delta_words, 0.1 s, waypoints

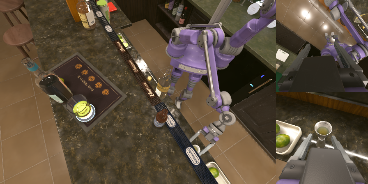R 313 789 66, -60 59 -54, -67 0 74, 64. L 589 339 369, 0 100 0, -96 0 29, 80. Camera 1734, 2 89 46, 100 -2 0

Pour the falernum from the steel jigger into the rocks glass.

R left 9 down 8 near 7 tipaway 0 L right 0
